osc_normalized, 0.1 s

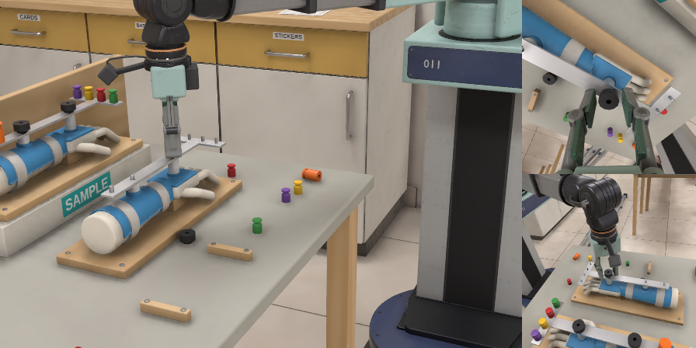R 669 -358 101, 0 0 -100, -83 -55 0, 34. Camera 1678 291 516, -84 -41 -37, -43 90 -2

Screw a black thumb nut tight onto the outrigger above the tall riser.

[0.000, 0.000, 0.000, 0.001, 0.002, 0.005, 0.29]
